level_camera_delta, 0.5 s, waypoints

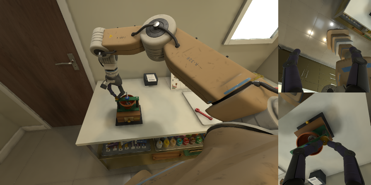R -128 400 416, 0 100 0, -90 0 43, 10, tips 0 -12 144, 0 14 144. L -416 155 -16, 0 100 0, 81 0 58, 126, tips 0 75 146, 0 -74 147. Base. Head -36 42. Camera 592, 0 67 74, 100 0 0

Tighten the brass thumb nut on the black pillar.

R499505499500501500522t500486503i500512503 L499500500 B500500500
